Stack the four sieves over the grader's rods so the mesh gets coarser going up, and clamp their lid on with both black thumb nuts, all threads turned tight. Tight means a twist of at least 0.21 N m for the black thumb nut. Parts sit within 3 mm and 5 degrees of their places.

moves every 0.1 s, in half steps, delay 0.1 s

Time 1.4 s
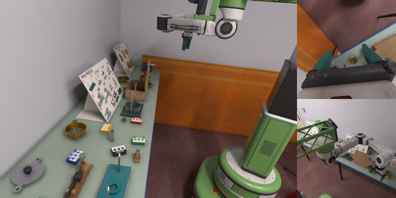C526 R585566618500600500451500413094e529518558

hold
B501500500
B505500502
R500500500 B510500503
B514500504
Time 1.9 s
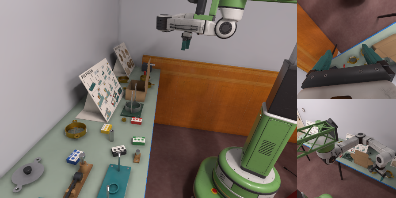C526 R583566618500600500452500412094e528518558

B518499506
B522499508
B526500509
B529500509
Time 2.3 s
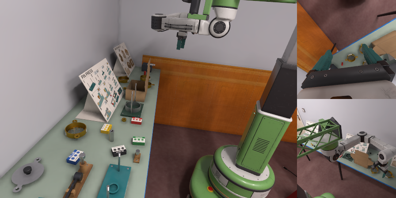C526 R572566621500600500454500411094e519518559

B532499510
B535499511
B536500512
B537500512
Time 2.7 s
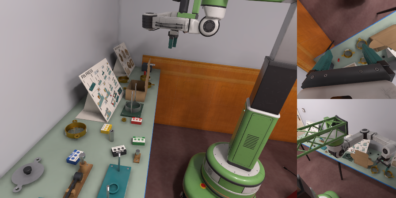C526 R555566624500600500456500410094e505518561

B537499512
B537499512
B537499512
B535499512
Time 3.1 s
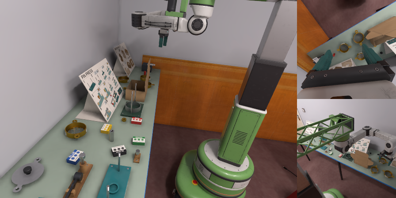C526 R535566627500600500460500408094e487518562

B532500511
B529500509
B527499508
B524499508
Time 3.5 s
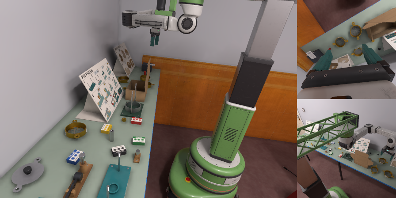C526 R518566629500600500463500407094e472518563

B519500507
B514500505
B510500503
B506500501
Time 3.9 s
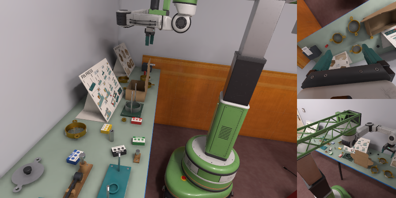C526 R509566630500600500465500406094e463518563

hold
hold
hold
hold
R490506500500506500460
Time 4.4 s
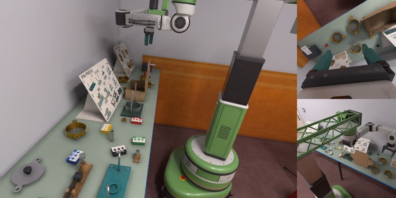C526 R508566631500600500465500406094e461518563

R478514500500516500460
R458526500500530500460
R442536500500540500500
R430542500500546500460
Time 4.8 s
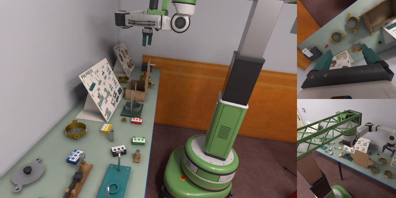C526 R503569631500600500453500412087e461520560

R426542502500550500460e494514466
R424544502500552500460e496510472
R424544500500552500460
R426546500502550502465
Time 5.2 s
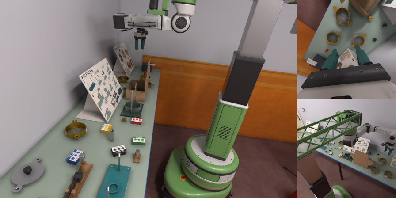C526 R487578631501600500425500434051e459523553

R426544502502550502500
R426544502500552500500
R426546502500552500500e500508492
R426548500500552502500
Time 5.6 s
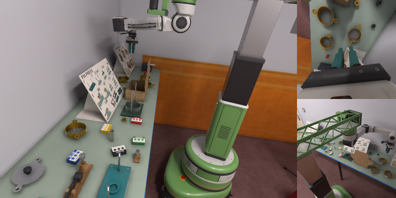C526 R471588631501600500406501467016e459528550

R426550500502550502500
R432564502502548500500
R438578502500542500500
R452588502500534502500
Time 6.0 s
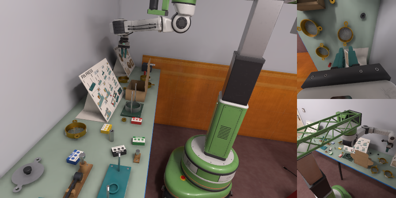C526 R455600632501600500400501503016e460532550

R466596500500524502500e514542516
R480600500502516502500e516546516
R490600502502508502500e520552516
R498596502e520548520
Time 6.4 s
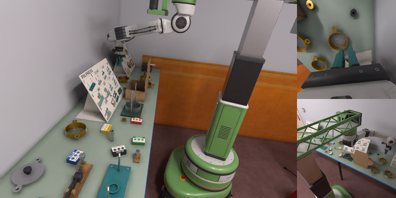C526 R447621632501600500403501523016e463541553

R500588500500502500500
R502566500
R502540500
R500516500
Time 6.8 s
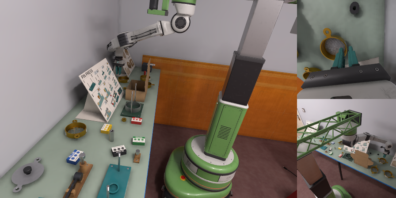C526 R446639632501600500403501525016e468551558

R500504502
hold
hold
hold
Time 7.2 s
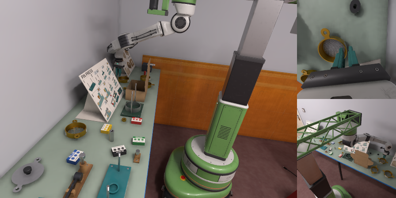C526 R446642632500600500403500525016e468552558

R504508502500498500500
R506516506
R506526506500498500500
R502528504
R502526502
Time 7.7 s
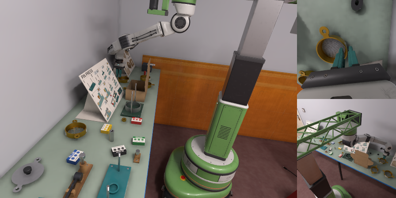C526 R447645633501600500403501523016e470554560

R502520500
R500512498
hold
hold
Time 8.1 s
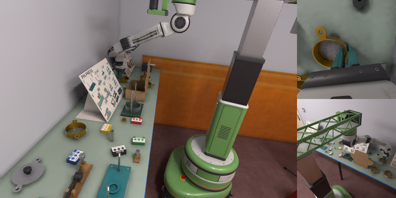C526 R447650633501600500403501523016e471557562

R500498500500500502484
hold
hold
hold
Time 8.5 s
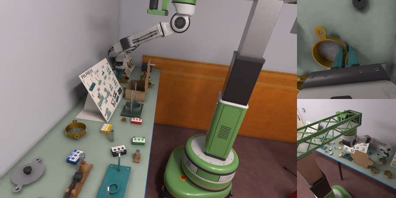C526 R447650633500600500403500523016e471557561

hold
hold
hold
hold
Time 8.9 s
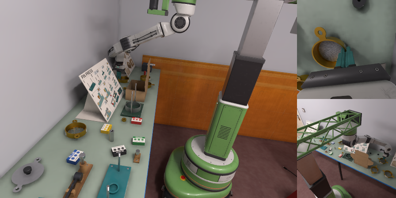C526 R447650633500600500403500523005e471557561

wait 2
R500482500
R500462500
R500430500e476462480
R502406500e470448476
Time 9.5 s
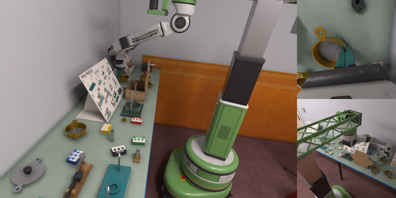C526 R447644633499600500403499523005e470555560

R500394496e470442476
R500392492e474444472
R502394480500498498500e476448460
R504400462e478452446
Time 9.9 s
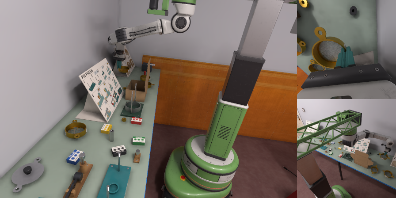C526 R447622632499600500403499523005e464543554

R506418436e482460426
R508438418498498498500e488468410
R508462404498496498500e496480402
R510480396500496498500e504488396
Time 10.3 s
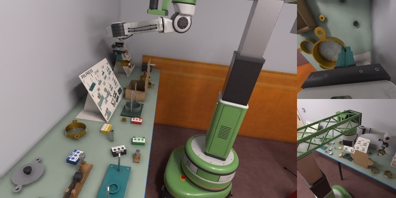C526 R448606617499600500402499522005e460534539

R510492392e512492390
R510498390500498498500e518492396
R512500390498496498500
R514498392
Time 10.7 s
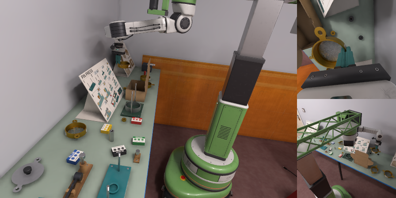C526 R450604594500600501402499520005e462532516

R516500392500496500500
R518500392500496500500e546490400
R522500394e550486406
R526498396498498498500e556488410
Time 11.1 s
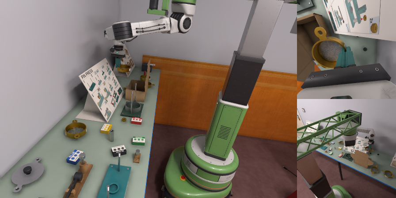C526 R454605571499600501401499517005e470531494

R528498396498496498500e562488414
R530498396500496498500e570486416
R532500396500496500500e586504414
R536500398e596516420
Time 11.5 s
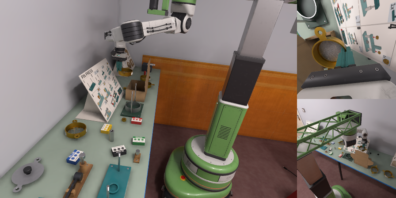C526 R460605548500600500401499515005e484528474

R538498400500496498500e598506428
R540498400
R540500400500498500500
R540500400498496500500
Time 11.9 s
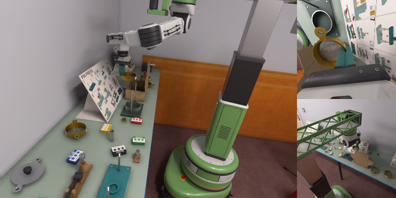C526 R468605526500600501401500513005e506529457

R540498404
R536500410500498500500
R528514430500498500500
R518528454
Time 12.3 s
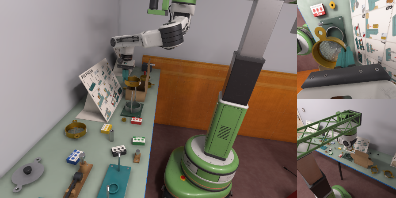C526 R476605506499600500401499510005e528525448

R508532478
R504530492
R500518498
hold
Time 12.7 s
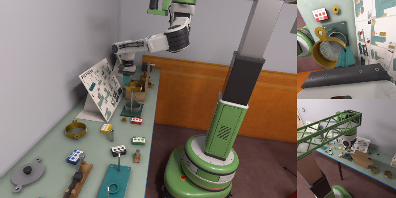C526 R477612502499600500401499510005e534527447

R500498500
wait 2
R506500506500500498500
R508504510500502498500
R506510508
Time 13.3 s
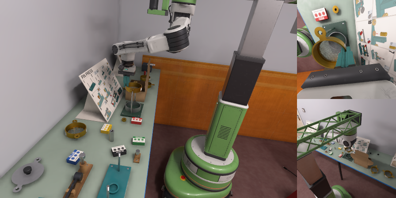C526 R478612502500600500401500510005e534528447

R502516502
R502518500
R502516500
R500510500
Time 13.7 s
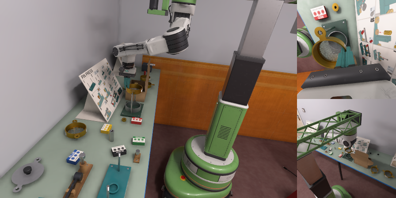C526 R478615503500600500401500511005e534530447

hold
hold
hold
R500510500e496500500
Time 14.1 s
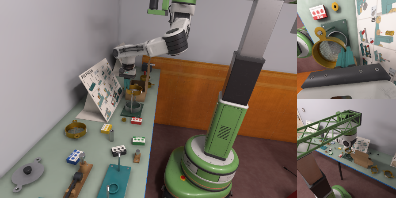C526 R478617503500600500401500511005e534531448

R500528500
R502548500
R502562500
R500568500
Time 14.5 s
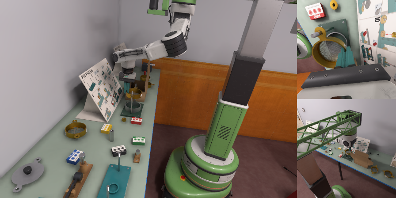C526 R479625503500600500401500511005e533534448

R500568500
R502554500
R502536500
R500522500
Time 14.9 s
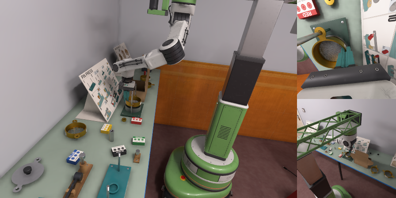C526 R479638503500600500401500511005e532543451

R500514500
R500506502
hold
R500500500
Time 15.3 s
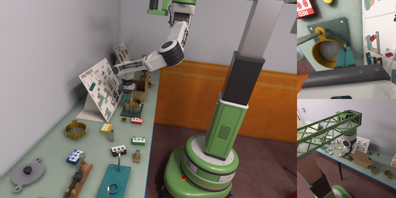C526 R478641503500600500401500511005e532545452

hold
R500500500500500500512
hold
hold
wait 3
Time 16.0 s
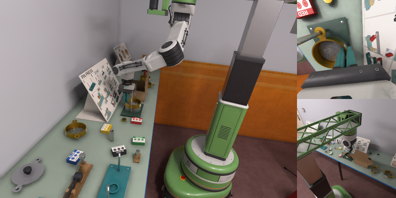C526 R478641503500600500401500511014e532545452

hold
hold
R502482500
R502460500
R500430500
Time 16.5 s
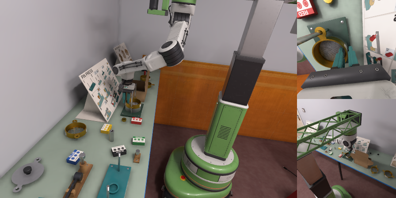C526 R479640503500600500401500511017e532544451

R498408500
R500396504500498500500
R504394512500496500500
R506400532500490500500
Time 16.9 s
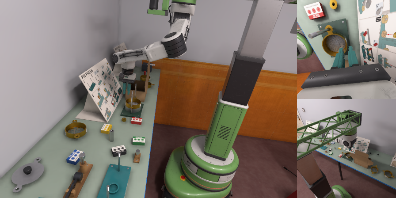C526 R478621503500600500401500510017e533534448

R508410552500482498500
R512430574500474498500
R516452592500468500500e430504520
R518476604500464500500e414524530
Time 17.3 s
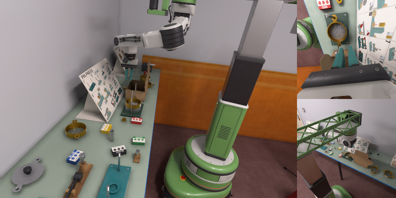C526 R480602514500600500400500498017e528526448

R520492606500464500500
R520498608502462500500
R518500608502462500500
R518500608500462498500
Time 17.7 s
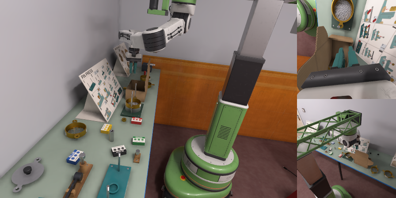C526 R484599536499600500404499471017e508534457

R520500608500462498500
R518500608500462500500
R518500606500462500500e412528610
R518500606500462500500e414508614
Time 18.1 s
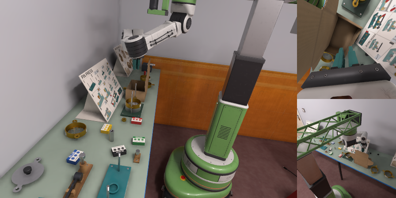C526 R488599559500600500416500446017e488547477

R520500606500462500500e426510620
R522500608502462500500e436502624
R526498606502462502500e450504624
R532498602500462502500e458500624
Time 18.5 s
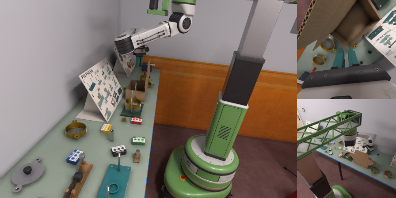C526 R493599583500600500435500424017e471548503

R540500600500462500500e468496626
R548500598502462500500e484506622
R552502594502462500500e500522616
R554518586502464500500e514534606
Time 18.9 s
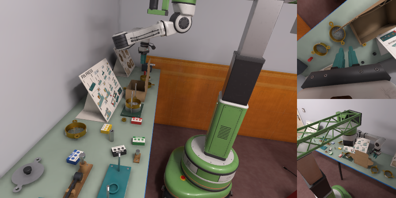C526 R501599605500600499459499409017e465549531

R550538576502468500500e524540588
R538566556502476500500e528544556
R524590536500484500500e530548526
R512602516e528548502
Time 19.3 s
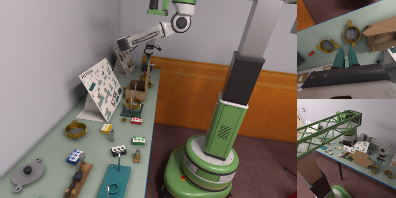C526 R512607621500600500481500402017e469557550

R504606504502498500500e526544488
R500604500e526546482
R498594500e532548482
R500568498
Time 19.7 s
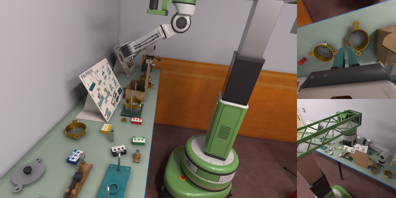C526 R513630623500600500485500401017e475567550

R500542498
R500520500
R500506500
hold
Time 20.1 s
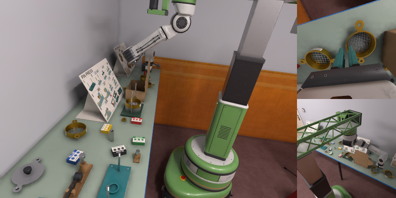C526 R513641623500600500484500401017e479572548

hold
hold
R498508500
R496520500
R496528500
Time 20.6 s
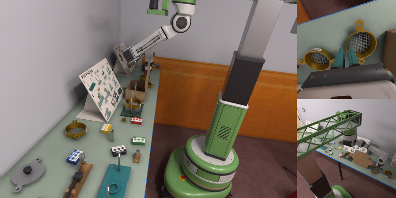C526 R513642623500600500484500401017e479573548

R498532500
R500528500
R500520500
R500512500
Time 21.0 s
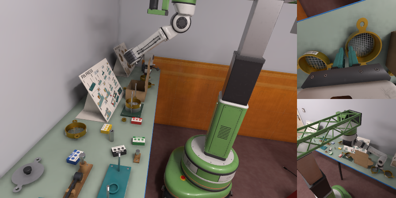C526 R513649623500600500484500401017e481575547

hold
hold
R500498500500500500484
hold
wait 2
